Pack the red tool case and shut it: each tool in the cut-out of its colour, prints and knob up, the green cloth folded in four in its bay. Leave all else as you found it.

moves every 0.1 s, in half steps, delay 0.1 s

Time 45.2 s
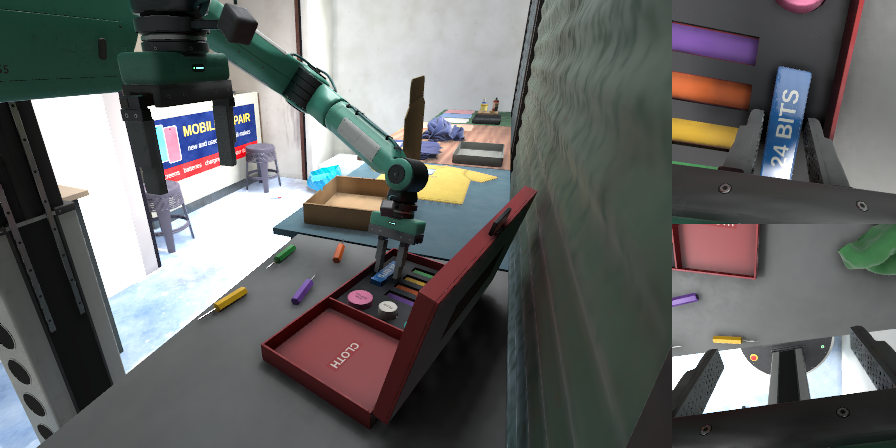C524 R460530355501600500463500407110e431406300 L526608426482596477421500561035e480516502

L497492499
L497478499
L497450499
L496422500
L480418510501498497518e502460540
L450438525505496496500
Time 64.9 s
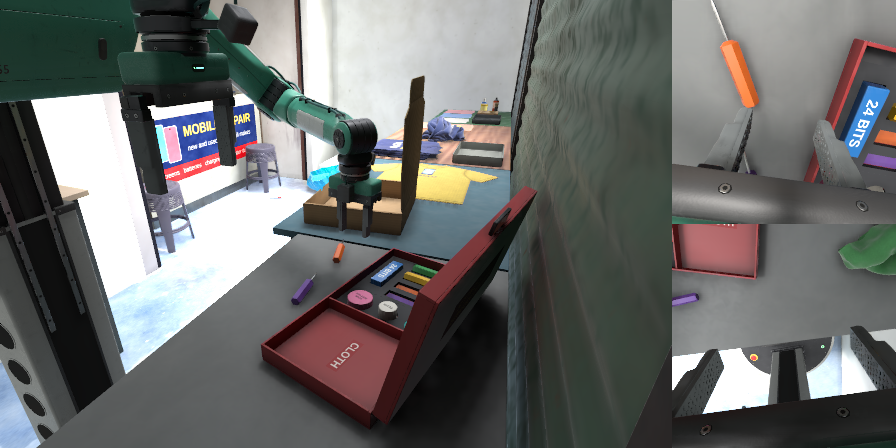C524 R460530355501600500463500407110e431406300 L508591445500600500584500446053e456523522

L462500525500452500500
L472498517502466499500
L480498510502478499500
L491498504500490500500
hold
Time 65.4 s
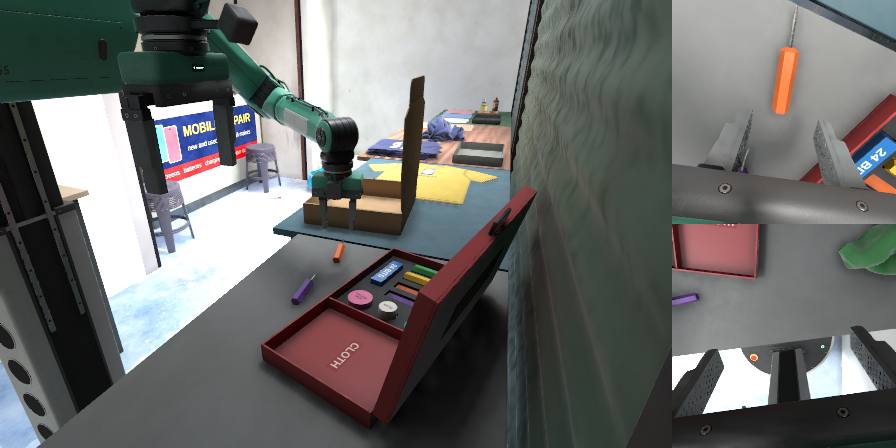C524 R460530355501600500463500407110e431406300 L499591451500600500598500482053e449522528

hold
hold
L497510503
L498526507
L500546511
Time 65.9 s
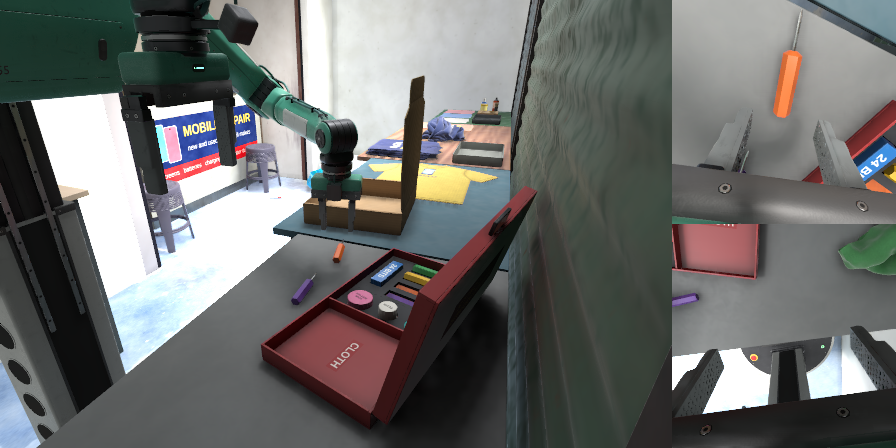C524 R460530355501600500463500407110e431406300 L499593452500600500599500483053e449522528

L502560512
L500562511
L498552507
L498538501
L497524499502502499475
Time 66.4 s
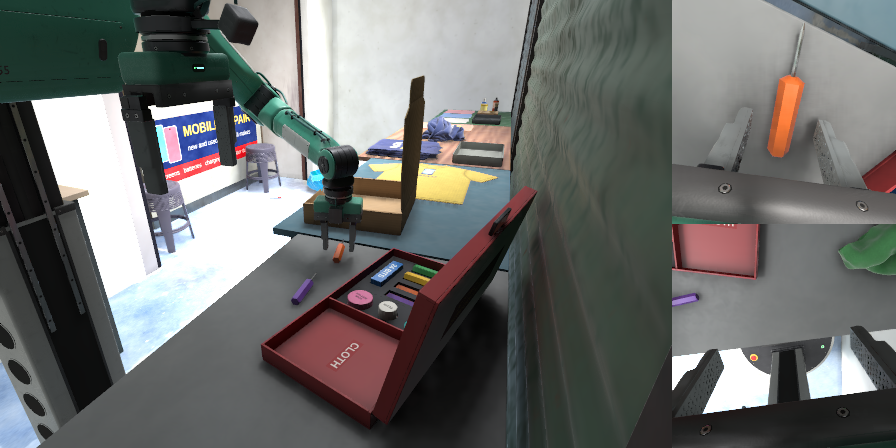C524 R460530355501600500463500407110e431406300 L500608454500600500599500483053e446527526

L498510501502500499500
hold
hold
L497498499500500500485
hold
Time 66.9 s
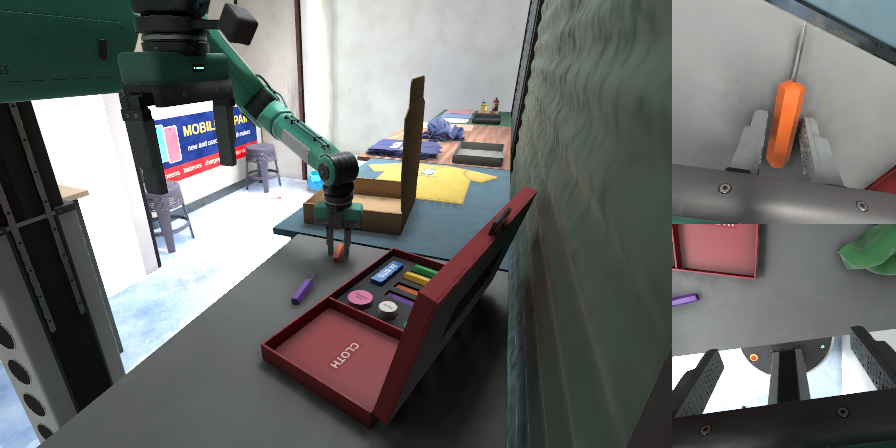C524 R460530355501600500463500407110e431406300 L500610454500600500599500483020e445528525

hold
hold
L497498499499500498492
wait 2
L499480498
L499460498e512484508
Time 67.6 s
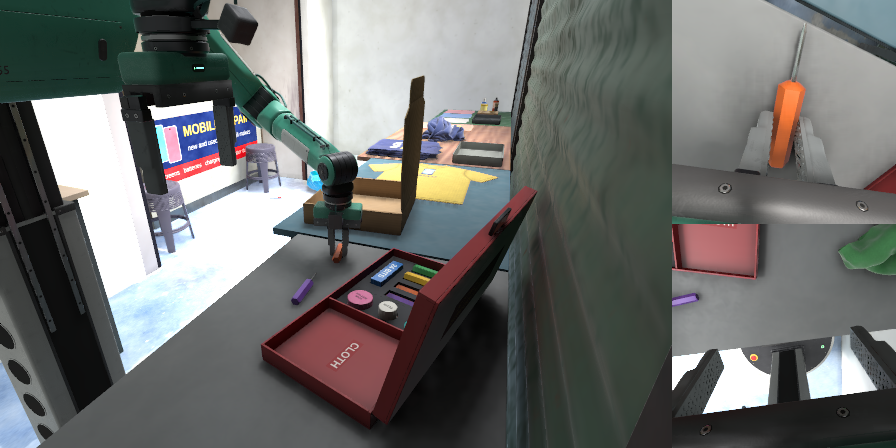C524 R460530355501600500463500407110e431406300 L500610454500600500599500483019e445528525

L502430495500504500500e518472515
L507410489500512500500e524470512
L519418476501532502500e537478497
L531444463501552502500
L539472456501562502500
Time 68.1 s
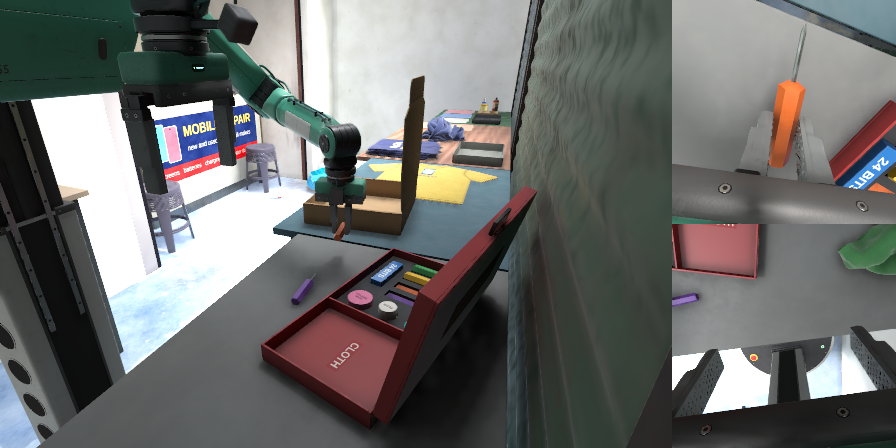C524 R460530355501600500463500407110e431406300 L502593452500600500596500471019e451522527

L540490453500564500500
L540498453500562500500
L538498454500562500500
L536496454500564500500
L538496454500564500500
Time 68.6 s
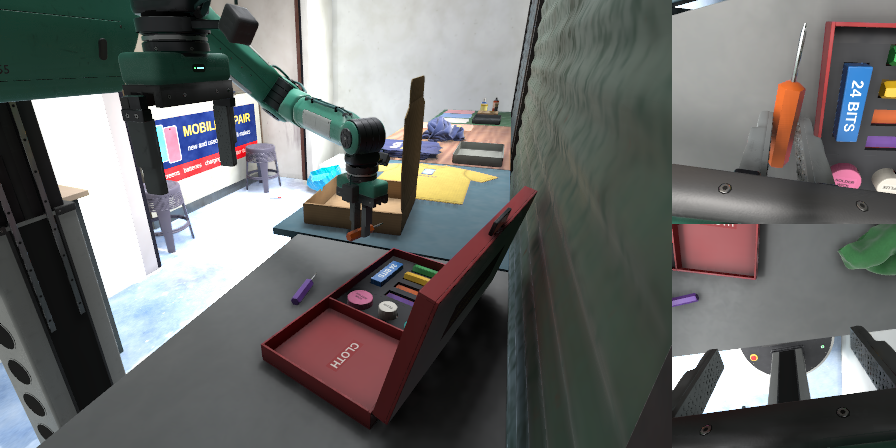C524 R460530355501600500463500407110e431406300 L513590439500600500564500423019e462523516

L540496453500564500500
L538498454500564500500
L538498454500564500500
L539496456500564500500
L539496456500564500500e541486450
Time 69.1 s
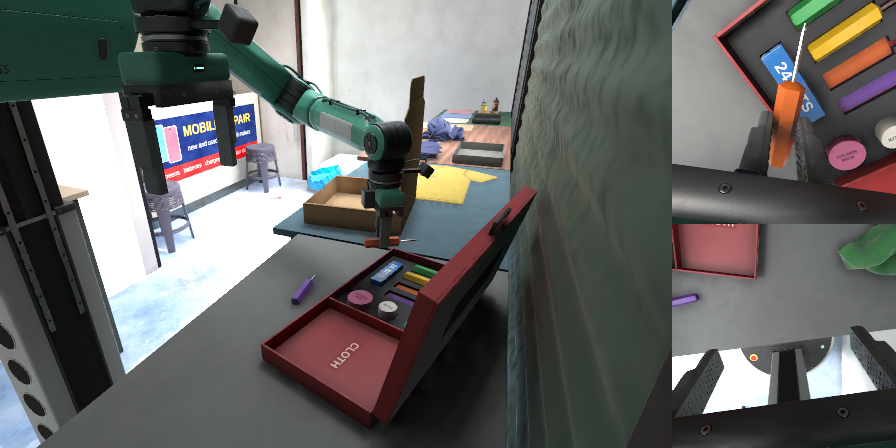C524 R460530355501600500463500407110e431406300 L524590427499600500508500400019e473523503

L538498454500562500500
L540500453499562498500
L537508456500562500500
L528534466500550500500
L517558477499532498500
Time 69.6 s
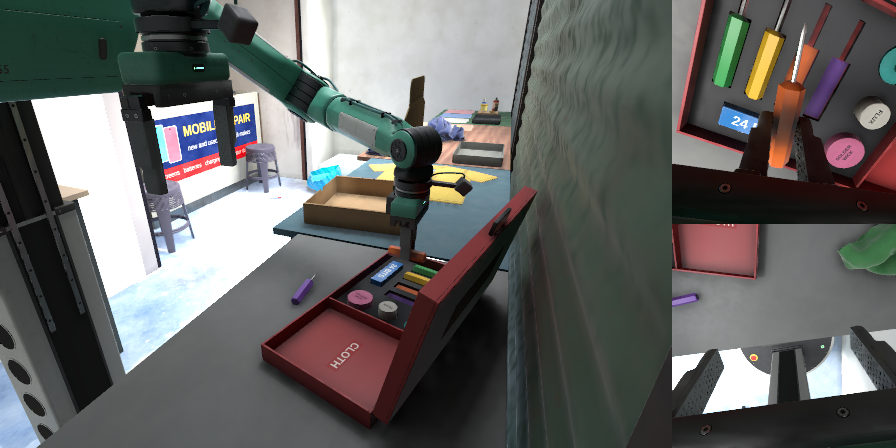C524 R460530355501600500463500407110e431405301 L535591415500600500451500413019e482520489

L507556489499516498500
L500536496
L498516501
hold
hold
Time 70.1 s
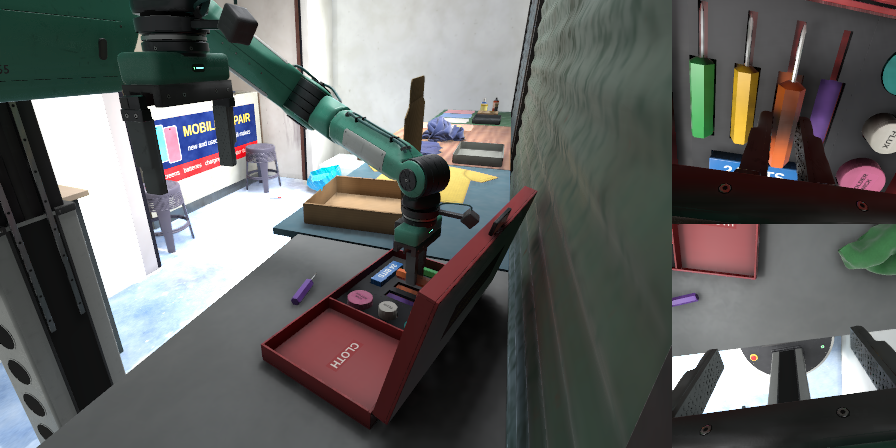C524 R460530355501600500463500407110e431405301 L538603411500600500439500421019e482523482

hold
L496508500
L496518500
L496520500
L497516499
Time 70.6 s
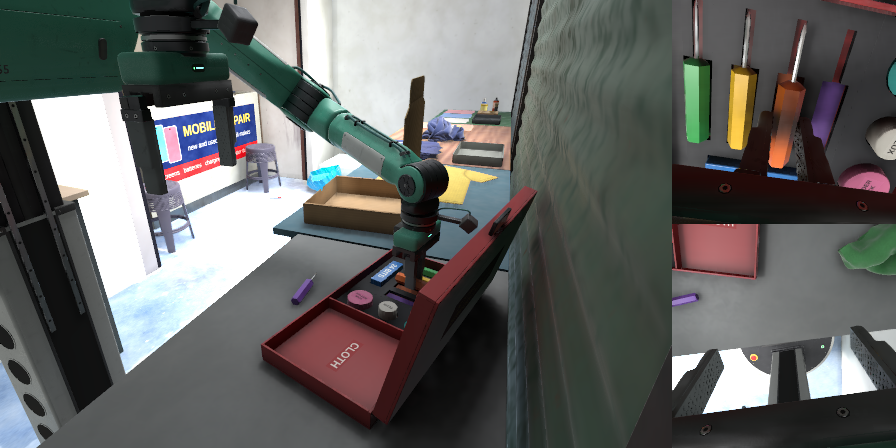C524 R460530355501600500463500407110e431405300 L538606411500600500439500421019e482524481

L498514501
L496512501
L496506501
L497502499
hold
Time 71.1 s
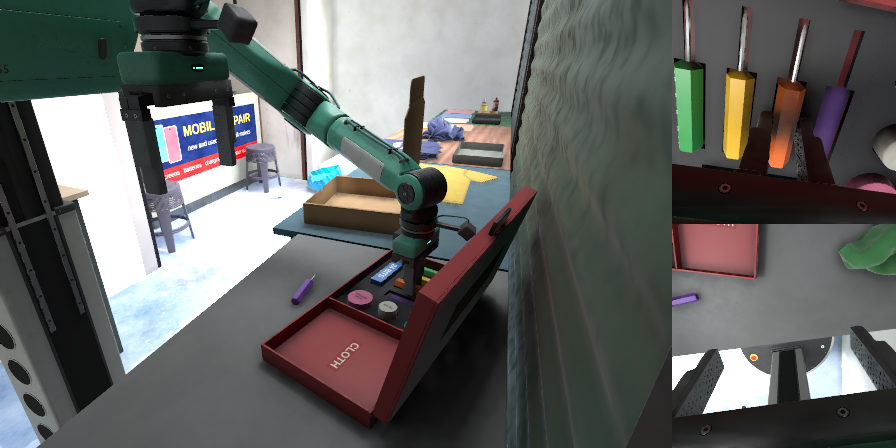C524 R460530355501600500463500407110e431405300 L538609411500600500439500421019e481525480

hold
L497502499500500500510
L497502499500500500508
hold
hold
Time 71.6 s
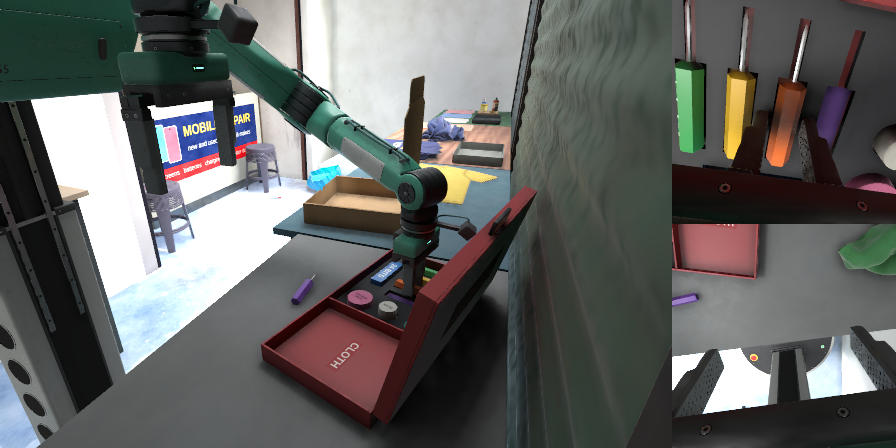C524 R460530355501600500463500407110e431406300 L538609411500600499439500421027e481525480

L497498499
L497484499
L497464497
L497432499e515474518
L492410501500494500526
L471424498500474500500
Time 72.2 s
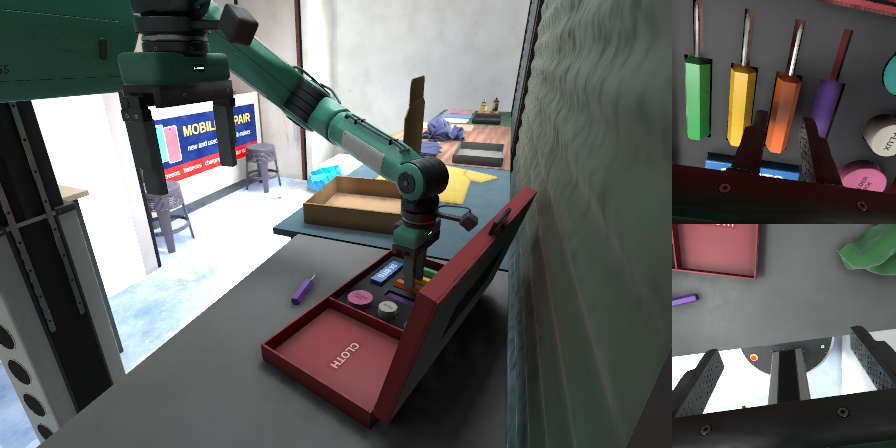C524 R460530355501600500463500407110e431405300 L538601411500600500439500421027e483522483

L447454496500454500500
L435480497500442500500
L432494495500438500500
L432500495500436500500
L432500495500436500500
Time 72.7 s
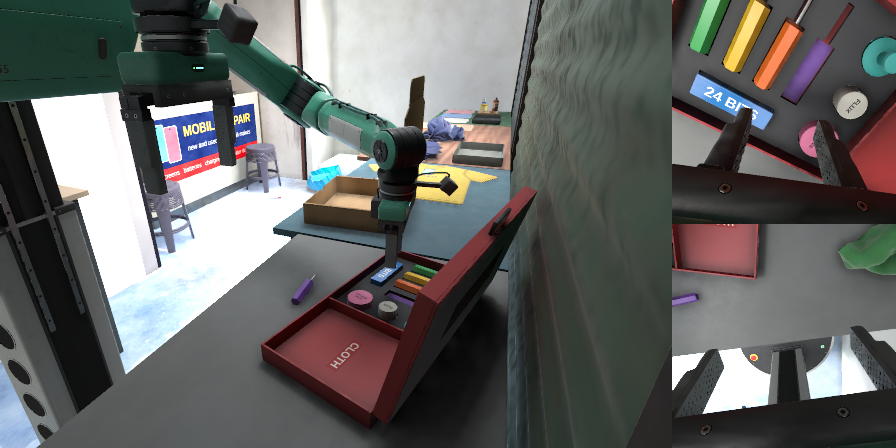C524 R460530355501600500463500407110e431405300 L525590411500600500476500403053e478524491

L432500495500438500500e472526511
L432500495500438500500e471526509
L432500495500436500500e466528506
L430500496500436500500
L430500496500438500500
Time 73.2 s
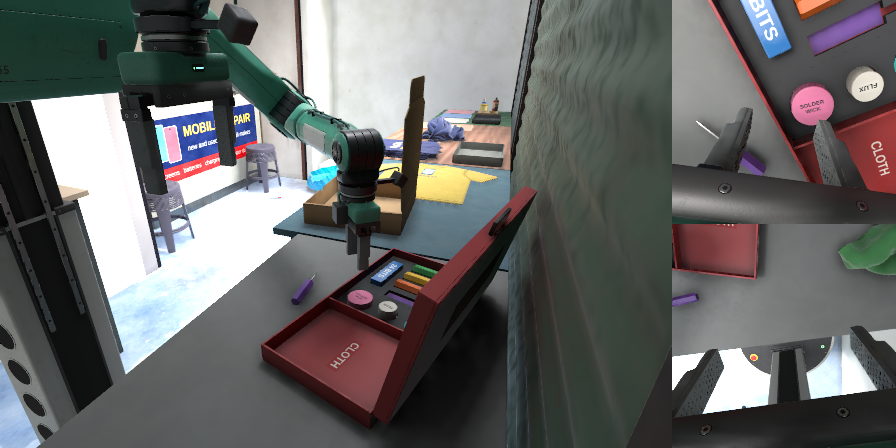C524 R460530355501600500463500407110e431406300 L507590410500600500535500406053e469531495

L432502495500438500500
L432502495500436500500
L432500495500438500500
L437500498502442499500
L445500497502450499500e463524497
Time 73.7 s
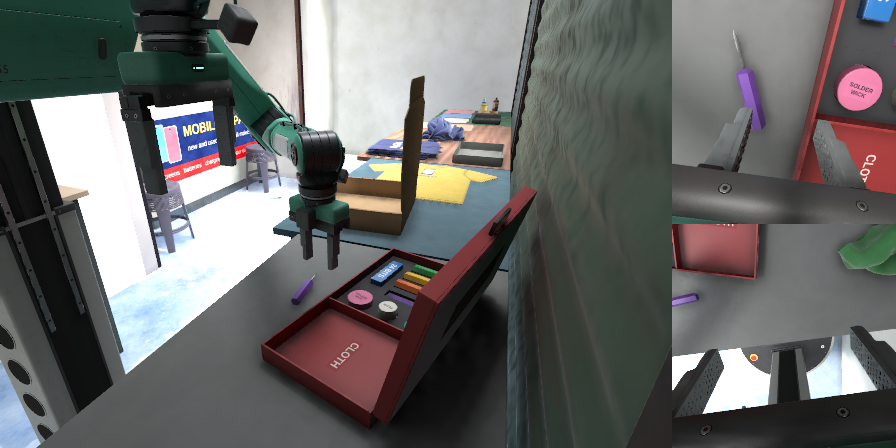C524 R460530355501600500463500407110e431406300 L489591410500600500581500441053e456541497

L460500496500464500500
L476498498500478500500
L487498500500490500500
L496498500
hold
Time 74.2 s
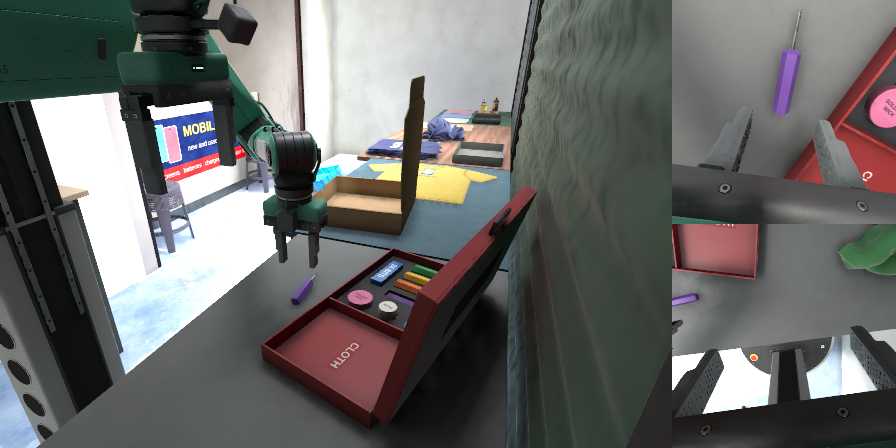C524 R460530355501600500463500407110e431406300 L480591410500600500595500468053e449545496

hold
L499512503
L500528506
L500548513
L501560515499502498500
L502562512
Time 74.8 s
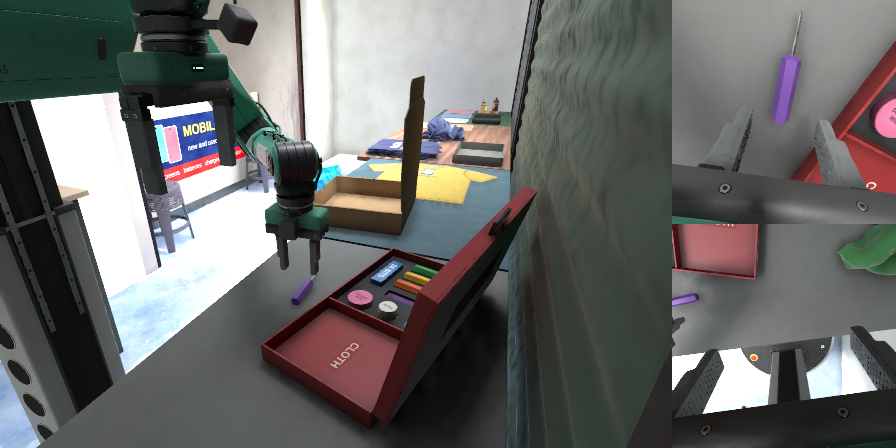C524 R460530355501600500463500407110e431406300 L480597411499600500595501468053e447545497

L501552508
L499538503
L497524499500500500475e502500495
L497512499
hold
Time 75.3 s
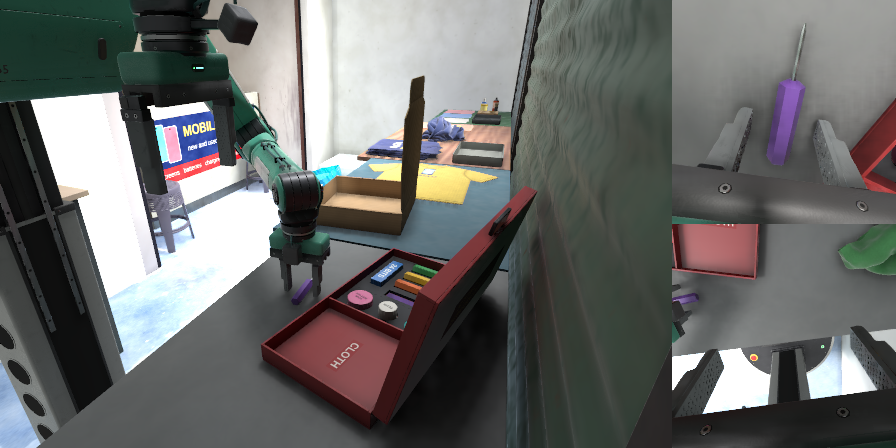C524 R460530355501600500463500407110e431406300 L481610413500600500594500467047e444546498

hold
L498498501500500500485
hold
hold
hold
L497498499500500500492
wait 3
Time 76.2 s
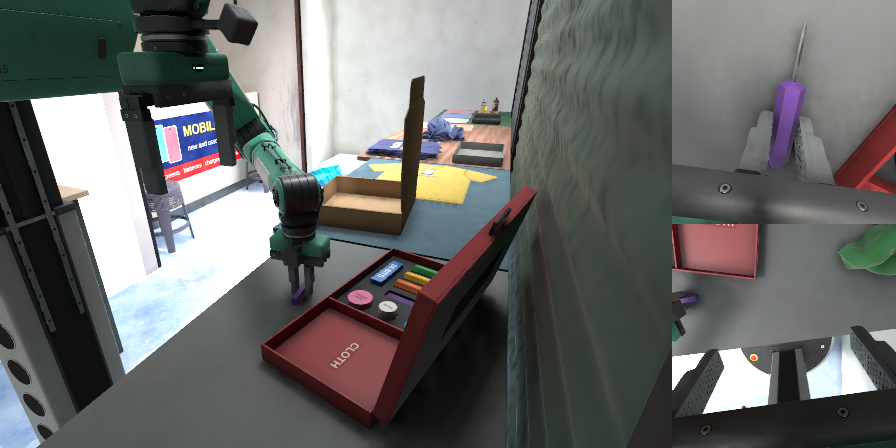C524 R460530355501600500463500407110e432406300 L481610413500600500594500467019e444546498

L498482501
L500464500
L504436499499502498500
L507416497502508499500
L522420496502528499500e549476501
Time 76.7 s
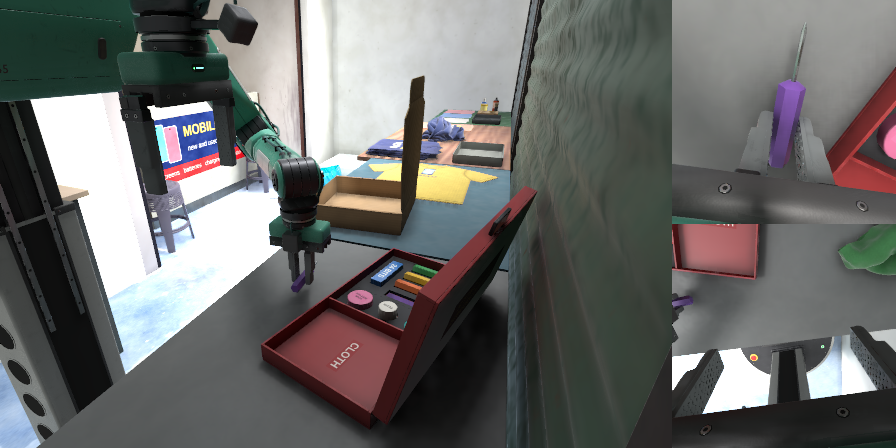C524 R460530355501600500463500407110e432406300 L481600413500600500594499466019e446545499

L540438493500546500500
L552464491501554502500
L554486490501558502500
L554498490500560500500
L554498490500560500500
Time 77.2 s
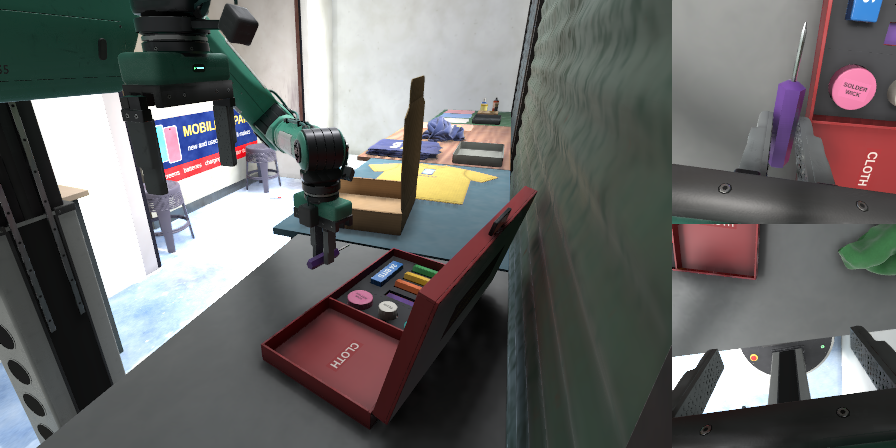C524 R460530355501600500463500407110e431406300 L494590410500600500569500428019e459538497

L552496491500560500500
L555496492500560500500
L555498492500560500500
L554498490500560500500e544470479
L554496490500560500500
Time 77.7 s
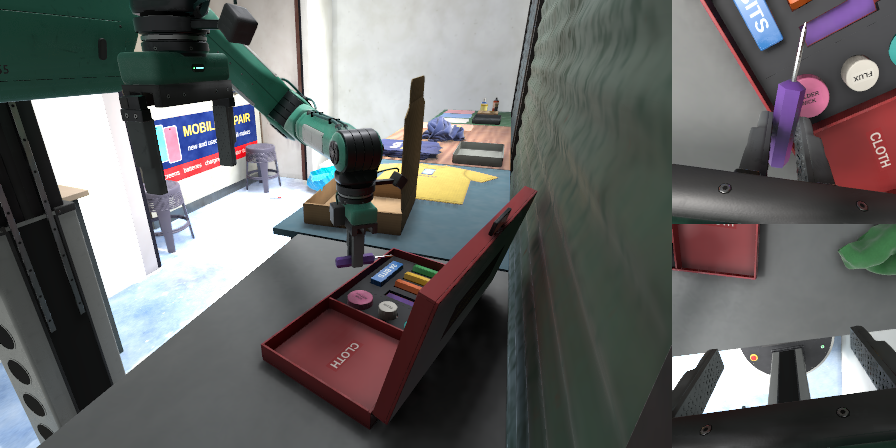C524 R460530355501600500463500407110e431406300 L509590408500600500519500402019e471531493

L554496490500560500500
L552498491500560500500
L552498491500560500500
L552502491500560500500
L550512492500558500500
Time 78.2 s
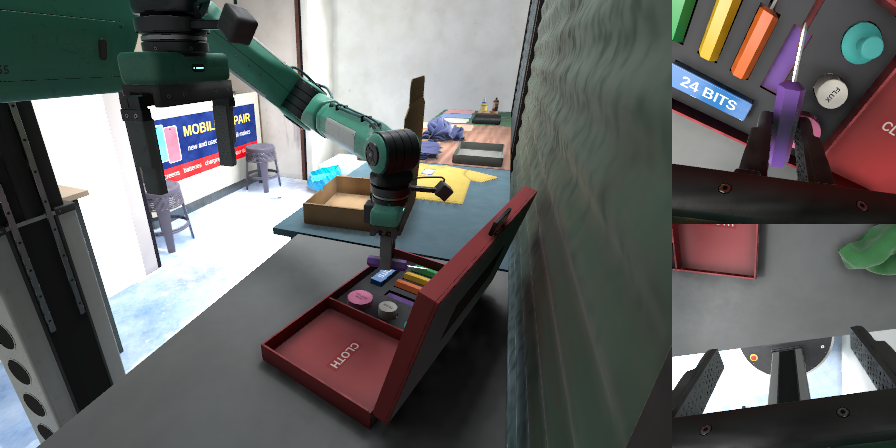C524 R460530355501600500463500407110e431406300 L524590405500600500463500407019e480524487

L538538494500544500500
L522558496500526500500
L508552499499512498500
L500532500
L498512501
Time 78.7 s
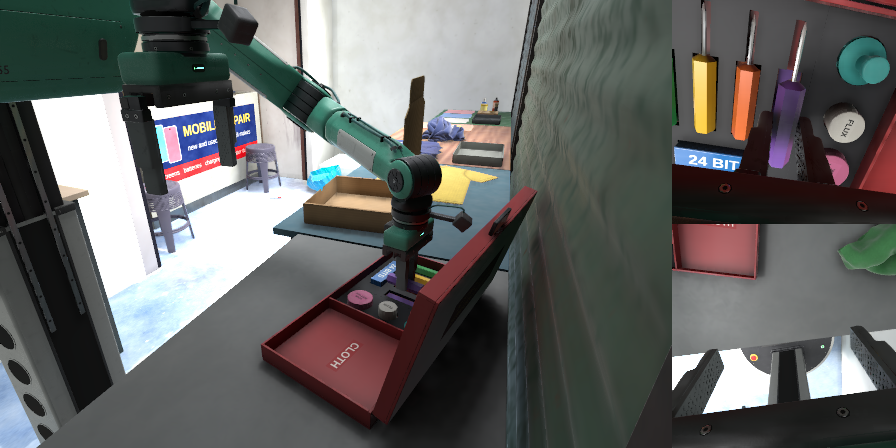C524 R460530355501600500463500407110e431406300 L532601404500600500438500421019e482524480

hold
L497498499
hold
L497500499
L497508499
L497518499500502500500
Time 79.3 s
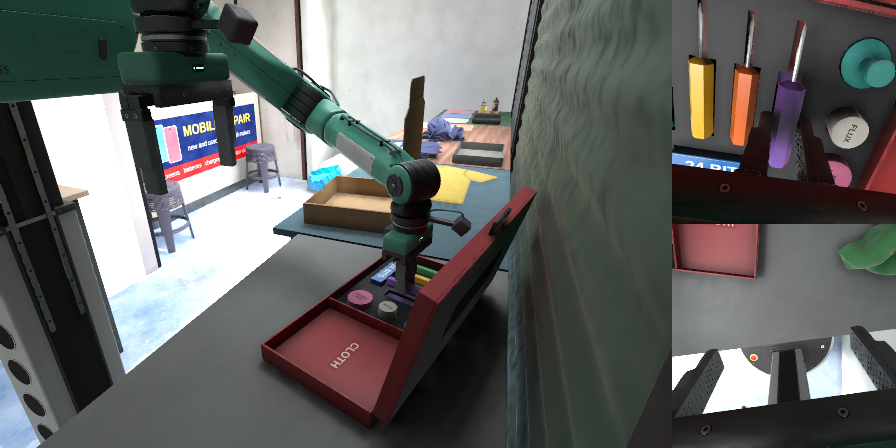C524 R460530355501600500463500407110e431406300 L532603404500600500439500421019e482524479

L496520500
L496518500
L498516501
L498514501
hold
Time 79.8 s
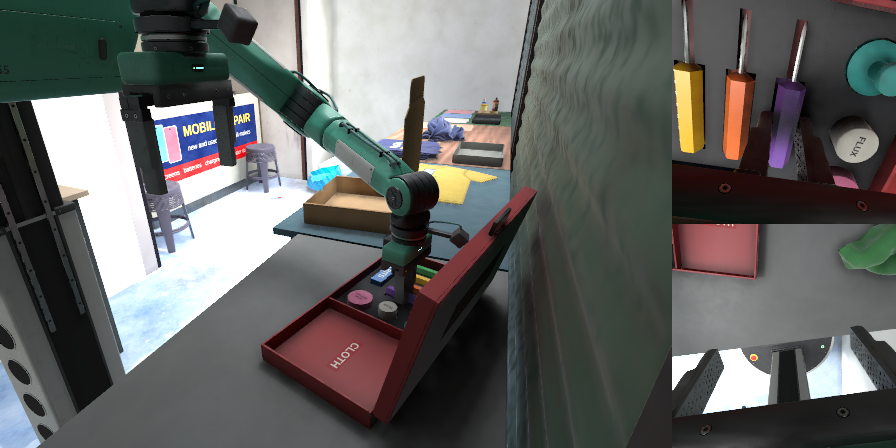C524 R460530355501600500463500407110e431406300 L532609404500600500438500422020e481526477

hold
hold
L500502500502500499510
L500502500502500499508
hold
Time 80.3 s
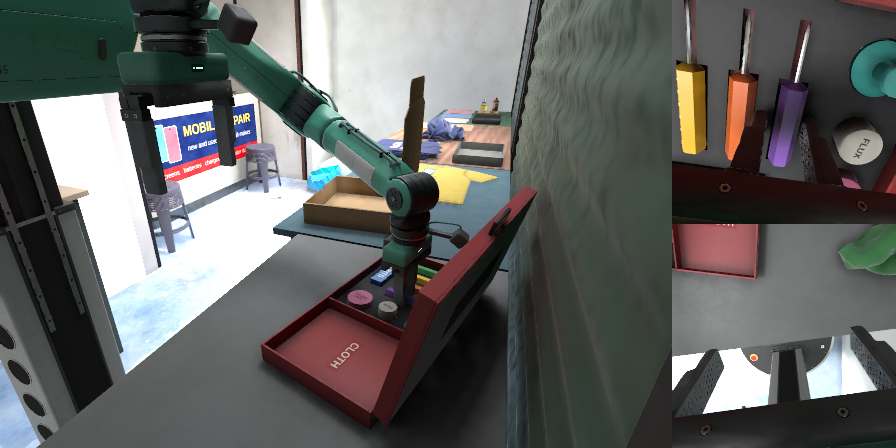C524 R460530355501600500463500407110e431406300 L532609404500600500438500422029e481526477

hold
L497500497
L497486497e508490499
L497464497
L498430501
L489410506500500500517
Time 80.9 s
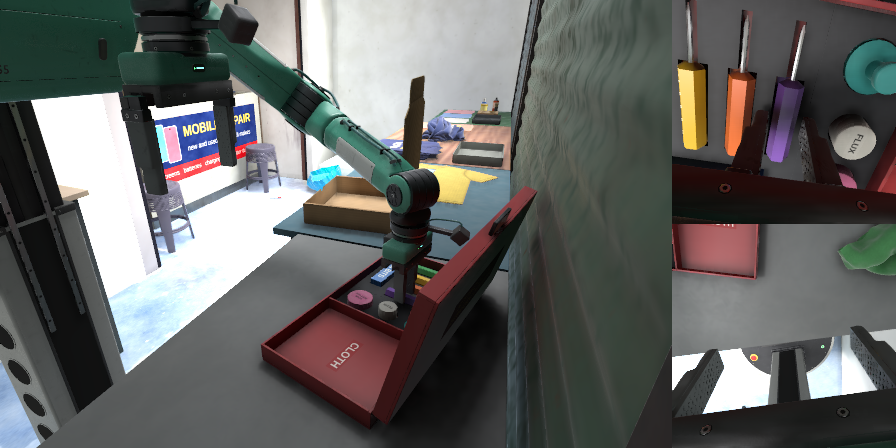C524 R460530355501600500463500407110e431406300 L532606403500600500438500422027e482525478

L462422525497502499500
L435454548497506497500
L419480562496508495500
L412494567496508495500
L409500566496506495500e458482593
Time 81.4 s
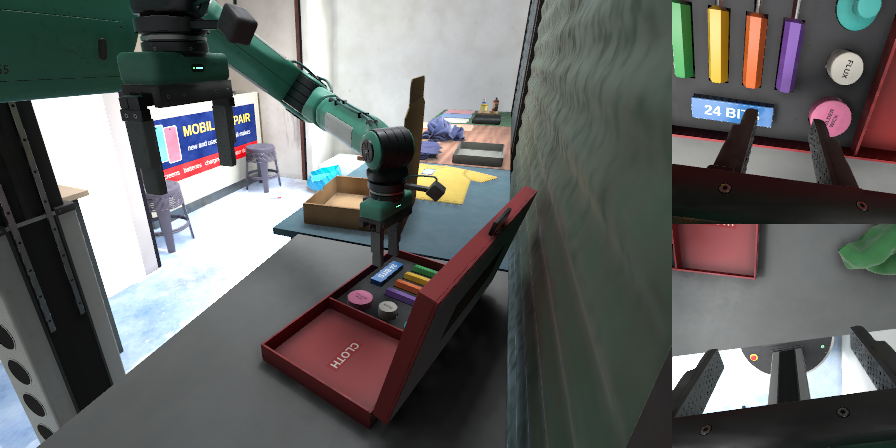C524 R460530355501600500463500407110e431405300 L520590412503600498435500424044e479520497

L411500565496508495500
L411498565496508495500
L411498565496508495500
L417498559496506495500
L428500553497506497500
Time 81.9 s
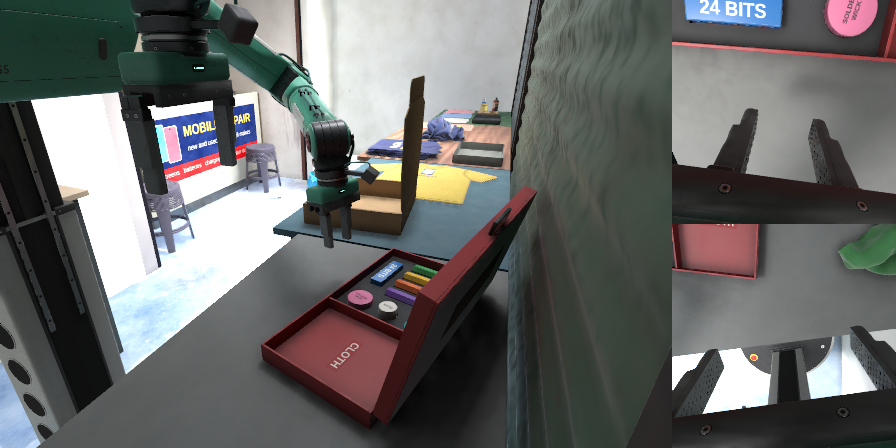C524 R460530355501600500463500407110e431406300 L497590431508599493430501429044e467514522

L448500537497504499500
L467498521497502499500
L484498508
hold
hold
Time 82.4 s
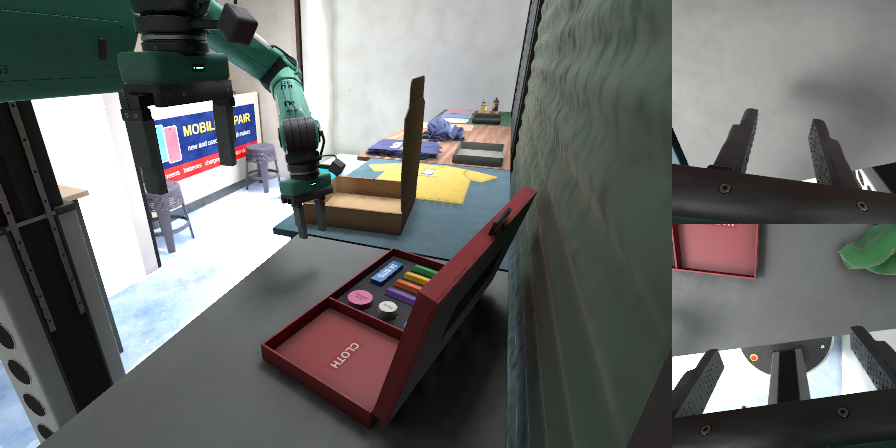C524 R460530355501600500463500407110e431406300 L485590440510599490428500431044e460507532

hold
R496494500 L499494498
R497480499e502486499 L497480499e506480498
R497464499e502468499 L497462499e504462499
R497452499e501458497 L498452501e502456499
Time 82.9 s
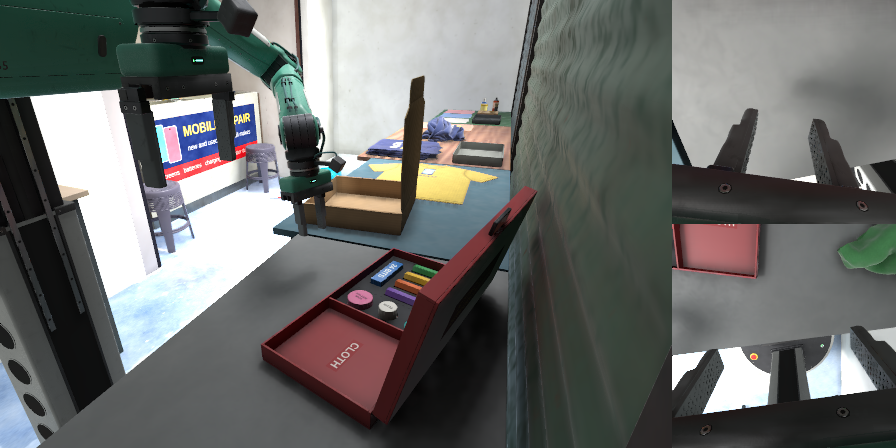C524 R460527355501600500463500407110e431404300 L485587440510599490428500431044e460506532

R495450498e498458494 L496450500e502458499
R497450499e498460494 L497450499e502458499
R497460499e504464499 L497460499e501462497
R497478499e510474505 L497476499e500472496
hold
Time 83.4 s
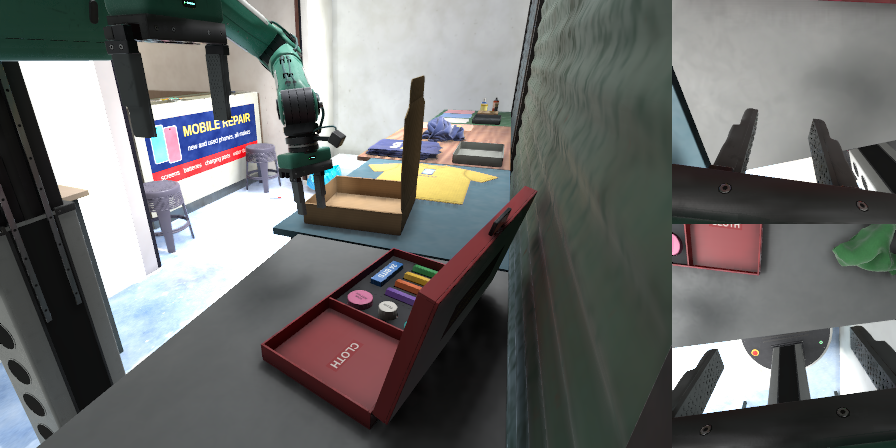C524 R460515355501600500463500407110e431392300 L485575440510599490428500431044e460494532

hold
hold
hold
hold
B500503500
B499510499
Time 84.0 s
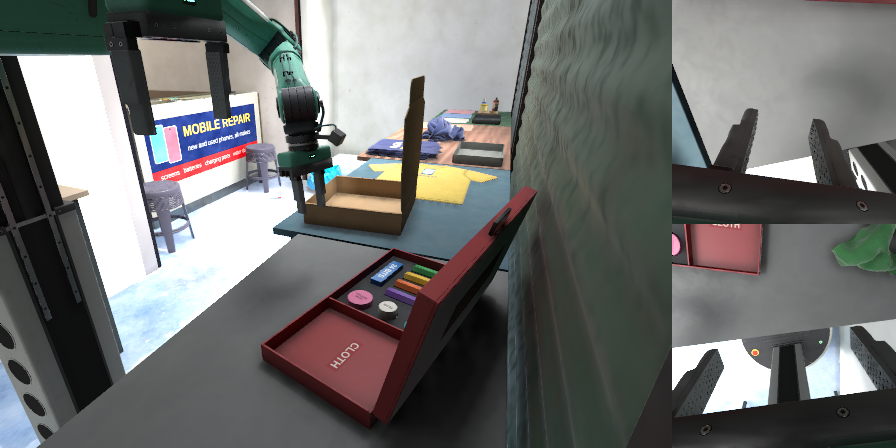C524 R460515355501600500463500407110e431391300 L485575440509599490428500431044e460492532

R498498501 B498521497
B498533495
B498543494
B497551493
B496557492
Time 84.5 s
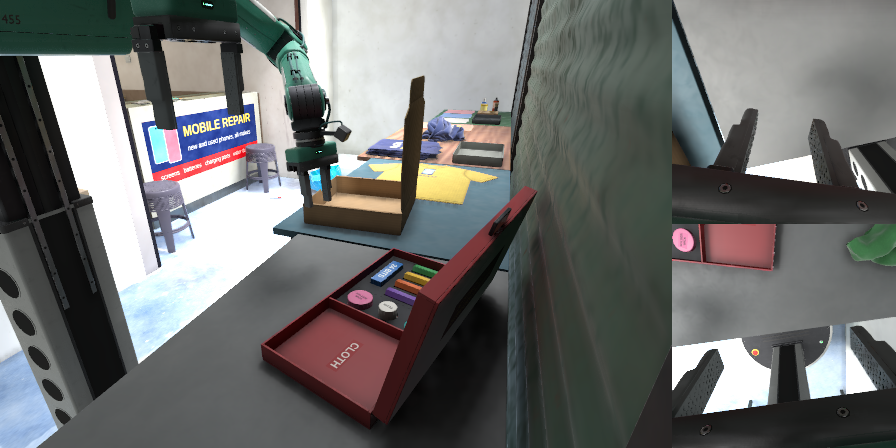C524 R463515366501600500462500408110e434391312 L489574451510599490427500432044e466492544

B496560491
B496561491
B496560491
B496558492
B497552493
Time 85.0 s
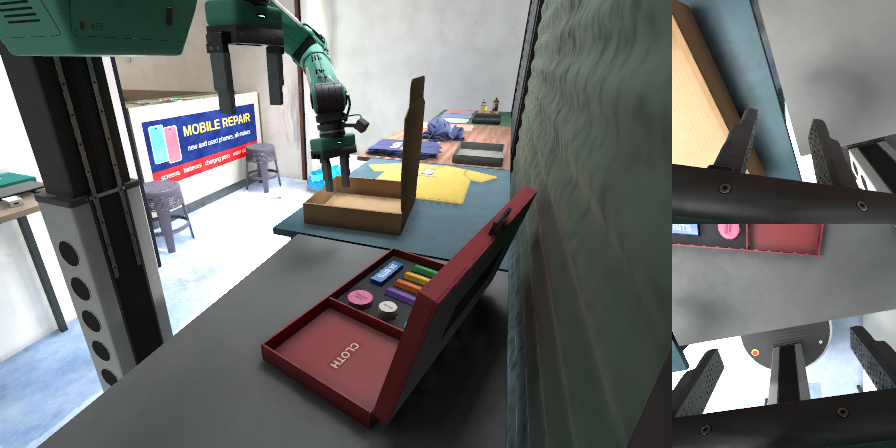C524 R472515395501600500459500409110e441391341 L501575479509599490425500434044e480492571

B497545494
B498536495
B498526496
B499514498
hold
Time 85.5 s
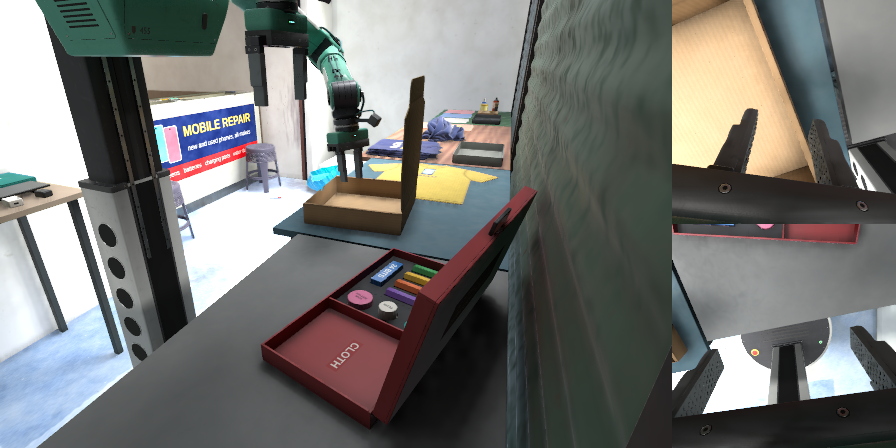C524 R479515414501600499457500410110e446391360 L510575497509599489423500436044e491492590

hold
hold
hold
L500500506
hold
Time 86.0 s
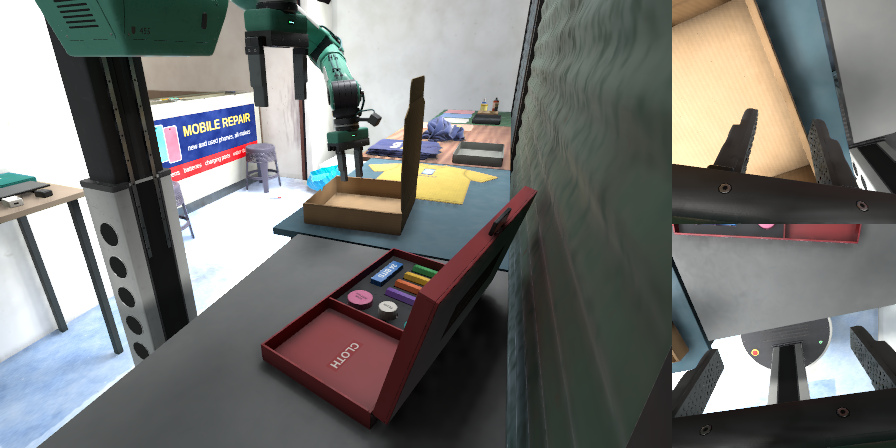C524 R479515414501600500457500410110e446391362 L510574497509599490423500436044e491492591

hold
hold
hold
L497498499
R497500503
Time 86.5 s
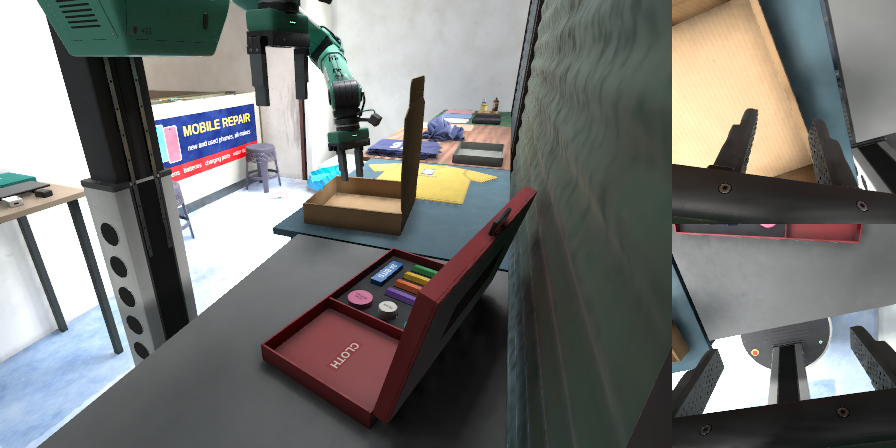C524 R479515415501600500457500410110e447391362 L510575498509599490423500436044e491492591

R497500510502496499500
R497502516504494500500e507518491
R497504520504492500500e510524488
R496506523504490500500e513528489
R497506531506488500500e514532486
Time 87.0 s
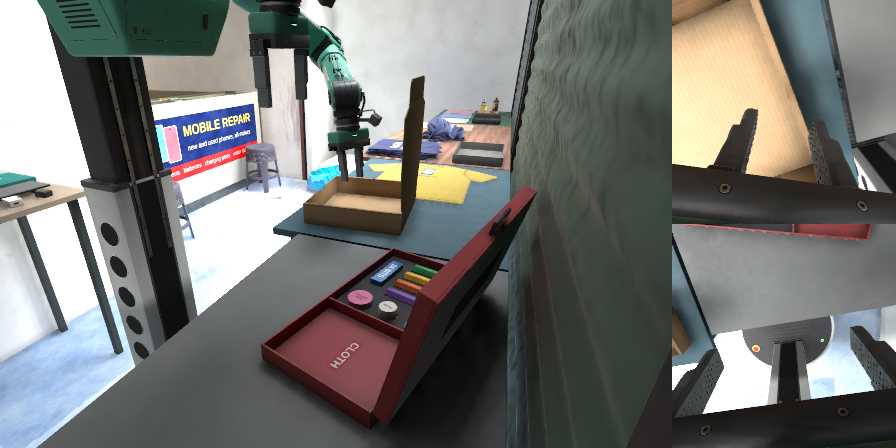C524 R479516418500600502460502408110e448393361 L510575498509599490423500436044e491492591

R499506537510486498500e516538486
R499506543510484498500e519544482
R499506548512484498500e519552482
R498506552514484497500e518558480
R499502556515482494500e518564478
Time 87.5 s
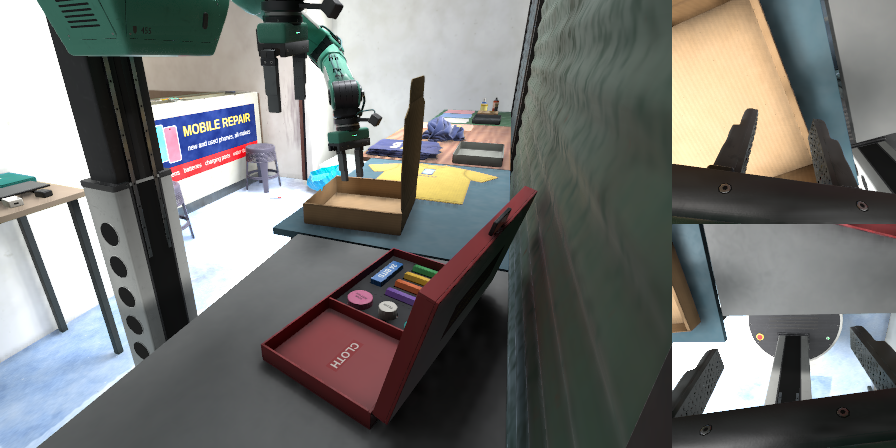C524 R479518429500599510473510404110e452403357 L510575498509599490423500436044e491492591

R503498559515480494500e518568478
R503496561517480494500e516574479
R506494562519482493500e514578480
R508488561520484490500e511584479
R512484560521486488500e507590478
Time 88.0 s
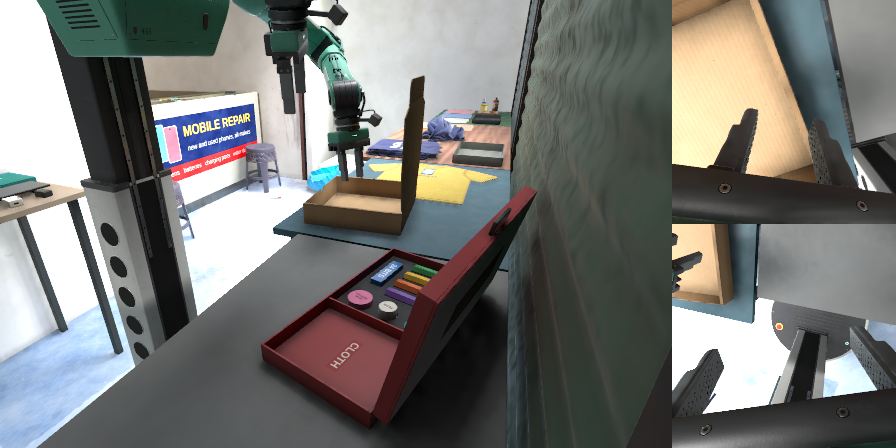C524 R481518445502597525491525404110e457422352 L510575498509599490423500436044e491492591

R516482554521488488500e502596478
R520478548521490488500e498598484
R527476543522492485500e492600484 Le502504499
R530474536522494483500e486608486
R537472525521498482500e481604488
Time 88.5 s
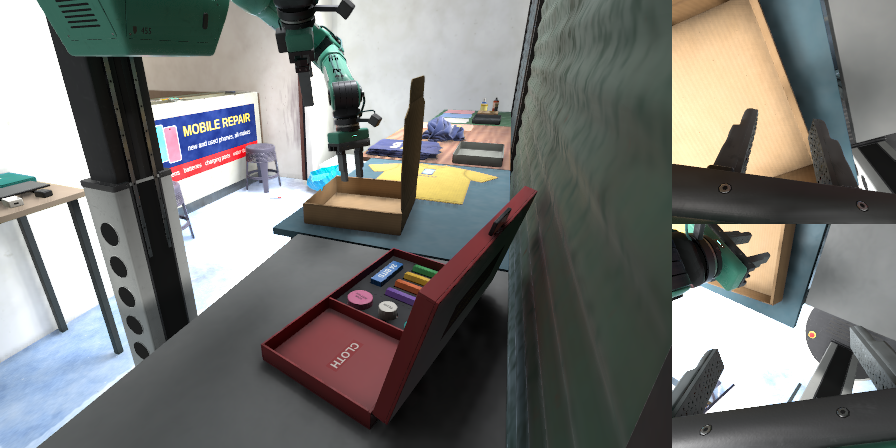C524 R487513460510590543506543410110e457447348 L510575498509599490423500436044e491492591

R541474512519502482500e475606490
R545476500520506484500e467608493
R550482486518510485500e460608496
R553488470513514484500e452608499
R552496457511518485500e448604503
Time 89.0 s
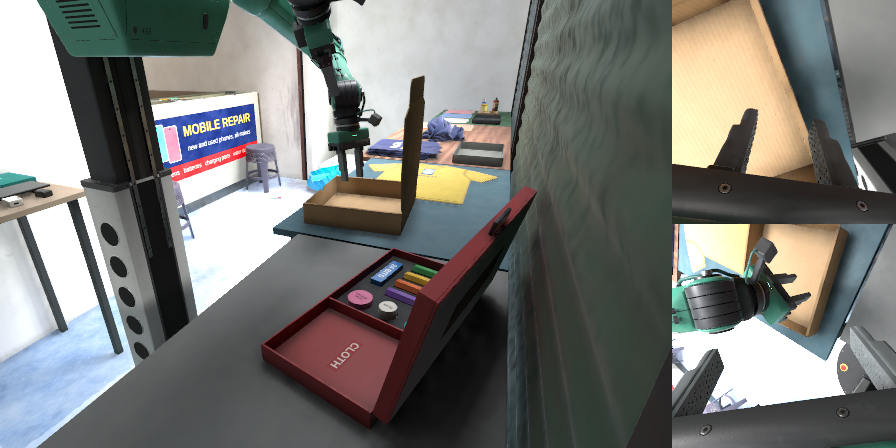C524 R500507461524578557511556418110e449475345 L510575498509599489423500436044e491492591

R553504442508520488500e441598503
R551516425505524492500e436594505
R544528413504526492500e431590509
R538540401500528494500e423586510
R526550388497530497500e419580513
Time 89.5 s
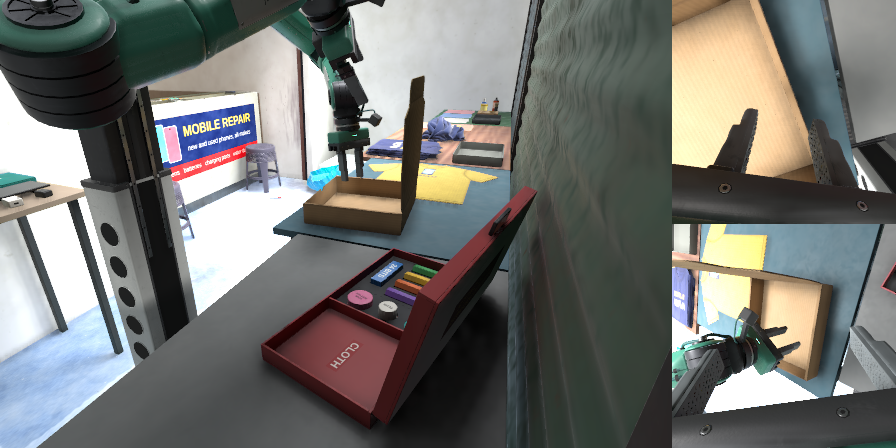C524 R514510444542571556501561421110e433502347 L510575498509599489423500436044e491492591

R515560379494530502500e418574516
R504572373491530505500e415566517
R489578367489530506500e413558518
R475586364486530509500e411552518
R460590363486530514500e411544520
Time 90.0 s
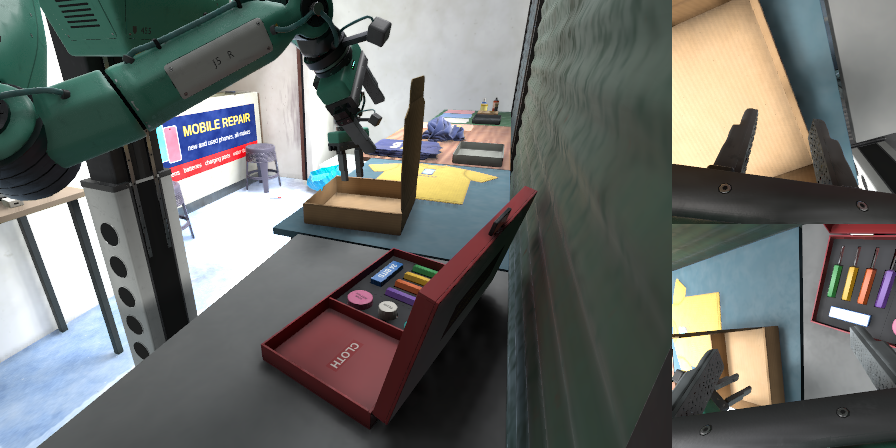C524 R517528410553575538478556420110e410521351 L510575498509599489423500436044e491492591

R445590365485528516500e411536520
R431592368483526517500e413530520
R417590371482526520500e415526519
R407584377482524522500e417520518
R399578384483522523500e422512519
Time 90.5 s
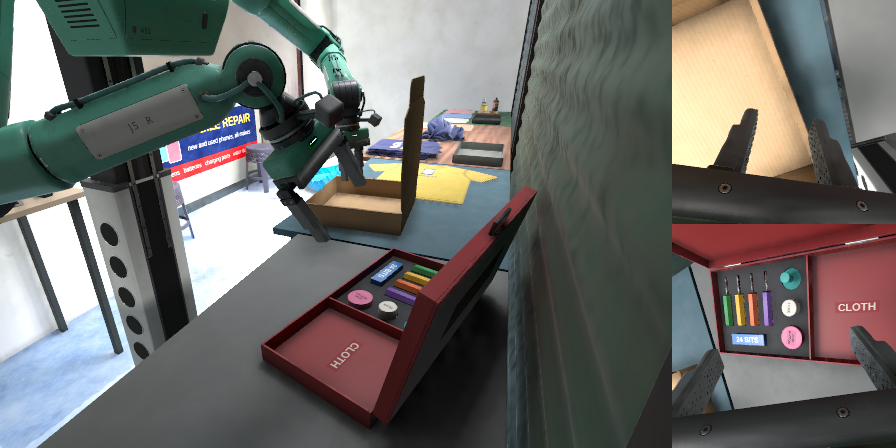C524 R500553374547587514450539423110e385530356 L510575498509599490423500436044e491492591

R393572391483522523500e425508517
R389564398485520523500e429504516
R388558407486516525500e435502516
R389548415486516525500e441498514
R391540425487514522500e443496513
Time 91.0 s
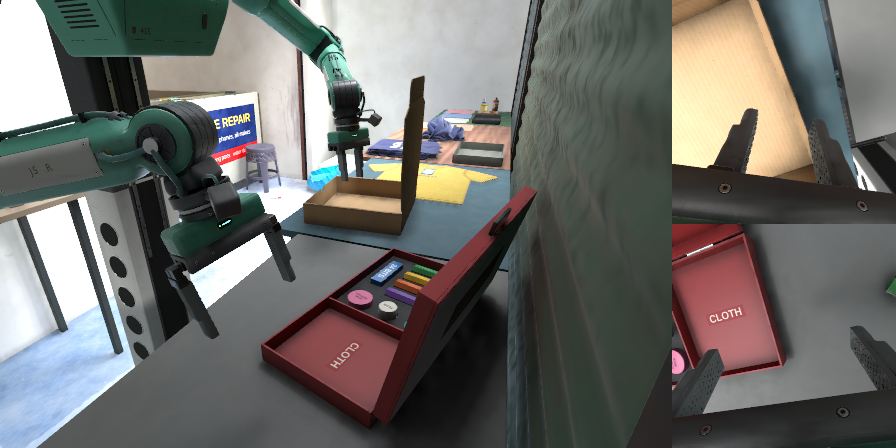C524 R470573345527596494430516430110e364532361 L510575498509599490423500436044e491492591

R396532434487512522500e448494511
R401526441488510519500e455492510
R410520448490510519500e461492510
R417514456491508516500e467492508
R428510463492508514500e470492505
